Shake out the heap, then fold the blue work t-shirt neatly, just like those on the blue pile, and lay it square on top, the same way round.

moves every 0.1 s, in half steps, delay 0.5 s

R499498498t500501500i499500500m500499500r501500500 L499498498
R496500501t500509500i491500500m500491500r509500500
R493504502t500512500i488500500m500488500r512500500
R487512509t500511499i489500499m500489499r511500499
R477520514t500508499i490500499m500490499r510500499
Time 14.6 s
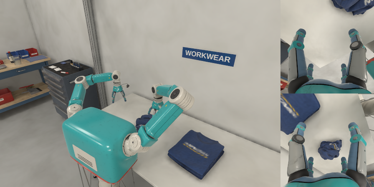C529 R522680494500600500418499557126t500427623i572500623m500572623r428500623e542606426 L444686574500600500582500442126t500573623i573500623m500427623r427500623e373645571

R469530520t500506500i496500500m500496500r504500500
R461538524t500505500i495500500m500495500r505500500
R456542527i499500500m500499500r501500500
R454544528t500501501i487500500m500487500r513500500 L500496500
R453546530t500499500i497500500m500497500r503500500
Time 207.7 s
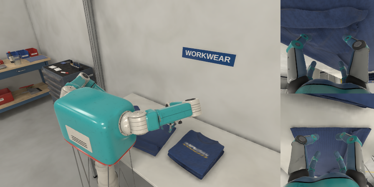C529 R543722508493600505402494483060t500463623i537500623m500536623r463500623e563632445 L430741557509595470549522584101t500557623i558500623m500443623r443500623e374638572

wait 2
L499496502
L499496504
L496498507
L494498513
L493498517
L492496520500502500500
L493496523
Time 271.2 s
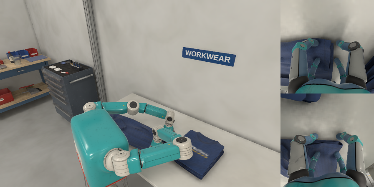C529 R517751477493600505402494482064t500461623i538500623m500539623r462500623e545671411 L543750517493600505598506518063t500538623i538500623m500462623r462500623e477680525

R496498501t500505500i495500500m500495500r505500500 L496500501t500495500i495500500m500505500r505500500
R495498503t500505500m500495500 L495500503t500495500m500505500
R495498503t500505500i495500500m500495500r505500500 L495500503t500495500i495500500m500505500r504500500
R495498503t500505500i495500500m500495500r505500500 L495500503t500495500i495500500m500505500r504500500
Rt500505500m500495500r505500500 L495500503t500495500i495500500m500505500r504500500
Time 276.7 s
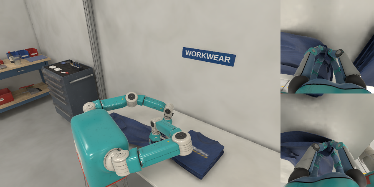C529 R515734479493600505402494482002t500495624i507500623m500510624r487500623e544662411 L540734519493600505598506518007t500505623i511500623m500485621r494500623e475668534

R499492498 L501492498
R499486498e499488498 L501486498501500498500
R499478496498500499500e496478501 L501476498499500496500
R499470496e496482501 L500466500498500493500
R500458494497500497500 L502456501497500491500
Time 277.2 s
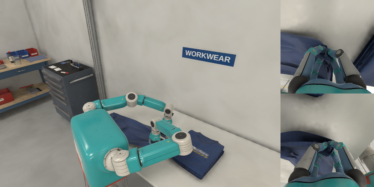C529 R515734479493600505402494482002t500495624i507500623m500510624r487500623e544662411 L540734519493600505598506518007t500505623i511500623m500485621r494500623e475668534

R500450492497500495500 L502448499497500491500
R498446491 L503444497497500491500
R498444493497500497500 L505444497497500491500
R500444494497500495500 L504444499495500488500
R502444494497500495500 L504444499495500488500
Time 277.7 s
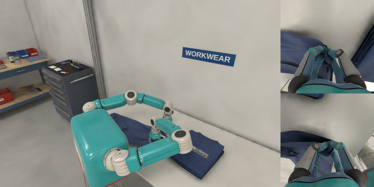C529 R515729479493600504402494482002t500495624i507500623m500510624r487500623e543659411 L541729519497600504598502518007t500505623i511500623m500485621r494500623e474665536

R502444492497500497500e490466493 L505442497497500489500
R502444492497500497500 L506444495497500489500
R502444492 L503444497497500489500
R502444492499500496500 L504442499497500489500
R502446492 L506444495497502489500
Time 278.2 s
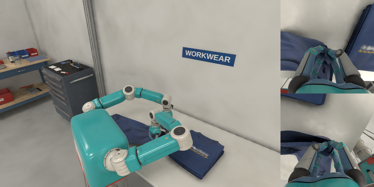C529 R516715477498600502402498482002t500495624i507500623m500510624r487500623e542651409 L543715519507600500598493518007t500505623i511500623m500485621r494500623e471656540

R502444492501500496500 L506444495497500489500
R504444493502500494500 L505444497498500487500
R504444493e488470486 L507442496500500487500
R505446491503500497500 L507444496500500487500
R505446491503500497500 L507444496497500489500
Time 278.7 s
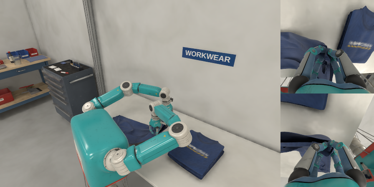C529 R517702476500600500402500482002t500495624i507500623m500510624r487500623e539643406 L544702518516599498597485518007t500505623i511500623m500485621r494500623e467648543

R505446491501500496500 L507446496497500489500m500526483
R504446493501500496500 L507448496499500489500
R504454493501500496500 L505454497499500489500
R504464495 L503462497500500492500
R501474496501500498500 L502474499500500494500
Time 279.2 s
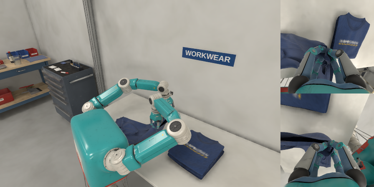C529 R519686474504600503402505483002t500495624i507500623m500510624r487500623e536636403 L547686516528596495595474518006t500505623i511500623m500485620r494500623e464641543

R499484498 L502484499
R499492498
L499496502
L499498502
hold
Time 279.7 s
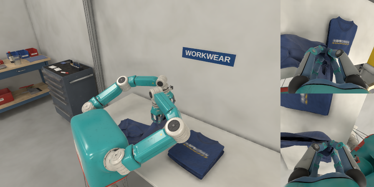C529 R521675473507600503402507482002t500495624i507500623m500510624r487500623e534632401 L549674515536593494592466518006t500505623i511500623m500485620r494500623e462637542

hold
hold
hold
hold
hold
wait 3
